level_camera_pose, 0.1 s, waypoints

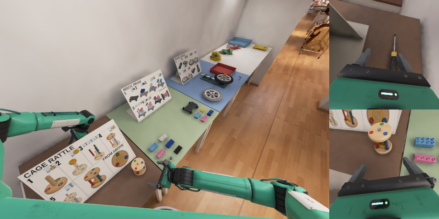R -54 747 234, -73 62 28, 36 0 93, 110. L -563 698 371, -48 71 -52, -74 0 68, 80. Base. Camera 1603, 0 71 70, 100 0 0
R486687309427562528536500593110 L359674343452571448426500568080 B500500500

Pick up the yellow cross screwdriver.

R486687309427562528536500593109 L361672340452570448426500567080
